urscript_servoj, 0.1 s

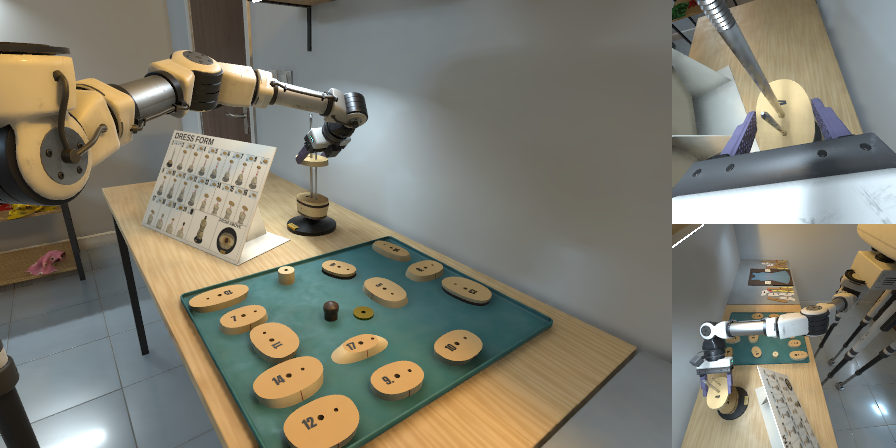R joints -48 102 112 61 -63 -90 74, 851 391 212, -3 77 -64, 100 4 0, 74. Torso joints 676. Base. Camera 280 -532 447, 54 76 -37, 82 -57 2
servoj([-0.8337, 1.7855, 1.9515, 1.0651, -1.0986, -1.5735, 1.2871])
rq_move(83)
set_torso([0.676])
set_base([0.000, 0.000, 0.0000])

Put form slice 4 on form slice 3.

servoj([-0.8183, 1.7178, 2.0052, 1.0531, -1.0729, -1.5210, 1.2280])
rq_move(91)
set_torso([0.677])
